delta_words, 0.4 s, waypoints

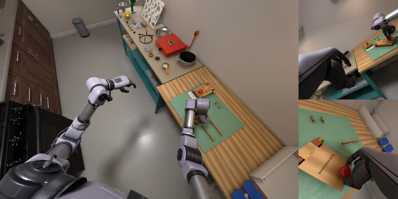R 375 775 215, -24 97 9, 83 25 -50, 17, tips 13 25 124, 22 69 125, 5 45 63, -12 43 55, -28 40 51. L -125 573 357, 29 94 18, -79 34 -51, 24, tips 15 -20 125, 23 -73 125, 5 -44 74, -11 -40 66, -27 -38 59. Base. Camera 1720, 0 90 43, 100 0 0

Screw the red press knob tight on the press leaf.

R right 1 up 1 ccw 8 close 14t509512497i499487496m500500501r500500500l500500500 L right 0 open 1t500500500i500500500m500500500r500500500l500499500 B500500500
